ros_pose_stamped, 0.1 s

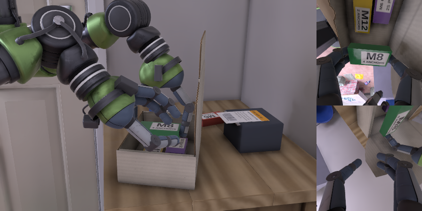R 428 -87 159, 80 27 -53, 2 88 48, 34, tips 0 -26 146, 12 25 147, -12 25 147. L 421 23 111, -4 -17 -99, 97 -26 0, 83, tips 0 50 145, 12 -50 146, -12 -50 147. Base. Camera 361 -601 377, 9 94 -33, 100 -9 0
right_pose: {position: {x: 0.4284, y: -0.0868, z: 0.1591}, orientation: {x: 0.120, y: 0.866, z: 0.216, w: 0.434}}
right_gripper: {position: 0.0345}
right_thumb: {thumb_x: 0.0000, thumb_y: -0.0263, thumb_z: 0.1458}
right_index: {index_x: 0.0115, index_y: 0.0255, index_z: 0.1471}
right_middle: {middle_x: -0.0115, middle_y: 0.0250, middle_z: 0.1469}
left_pose: {position: {x: 0.4210, y: 0.0227, z: 0.1106}, orientation: {x: 0.791, y: 0.606, z: -0.068, w: 0.053}}
left_gripper: {position: 0.0826}
left_thumb: {thumb_x: 0.0000, thumb_y: 0.0501, thumb_z: 0.1453}
left_index: {index_x: 0.0115, index_y: -0.0497, index_z: 0.1464}
left_middle: {middle_x: -0.0115, middle_y: -0.0496, middle_z: 0.1465}
base: {forward: 0.0000, left: 0.0000, turn_left: 0.000}

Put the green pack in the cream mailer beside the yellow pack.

right_pose: {position: {x: 0.4287, y: -0.0874, z: 0.1596}, orientation: {x: 0.115, y: 0.867, z: 0.215, w: 0.434}}
right_gripper: {position: 0.0343}
right_thumb: {thumb_x: 0.0000, thumb_y: -0.0266, thumb_z: 0.1459}
right_index: {index_x: 0.0115, index_y: 0.0246, index_z: 0.1463}
right_middle: {middle_x: -0.0115, middle_y: 0.0242, middle_z: 0.1465}
left_pose: {position: {x: 0.4211, y: 0.0228, z: 0.1109}, orientation: {x: 0.791, y: 0.606, z: -0.068, w: 0.053}}
left_gripper: {position: 0.0677}
left_thumb: {thumb_x: 0.0000, thumb_y: 0.0395, thumb_z: 0.1453}
left_index: {index_x: 0.0115, index_y: -0.0402, index_z: 0.1465}
left_middle: {middle_x: -0.0115, middle_y: -0.0401, middle_z: 0.1466}
base: {forward: 0.0000, left: -0.0001, turn_left: 0.000}
